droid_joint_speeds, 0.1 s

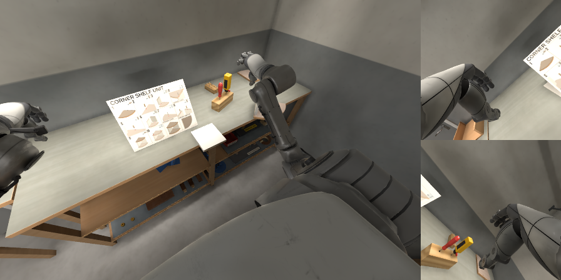R joints 9 36 17 127 14 -64 6, 600 -533 377, 62 -35 -70, 76 5 65, 91, tips 10 -2 134, 25 107 135, 7 104 135, -11 106 131. L joints 42 50 -35 123 17 -83 51, 691 251 358, 41 12 -90, -91 9 -41, 53, tips 13 -16 134, 25 -85 135, 6 -86 135, -11 -86 131. Torso joints 826. Base. Head -32 50. Camera 121 -42 699, 54 -34 -77, -53 -85 0

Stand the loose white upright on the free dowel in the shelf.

[-0.49, -0.70, -0.08, 0.19, -0.36, 0.99, -0.16, 0.30, 0.005, 0.034, 0.003, 0.000, -0.042, 0.000, 0.000, -0.037, 0.001, 0.001, -0.040, -0.001, 0.00, 0.00, 0.00, 0.00, 0.00, 0.00, 0.00, 0.48, 0.000, 0.000, 0.000, 0.000, 0.000, 0.000, 0.000, 0.000, 0.000, 0.000, 0.000, 0.000, 0.001, 0.000, 0.000, 0.00, 0.00, 0.00]
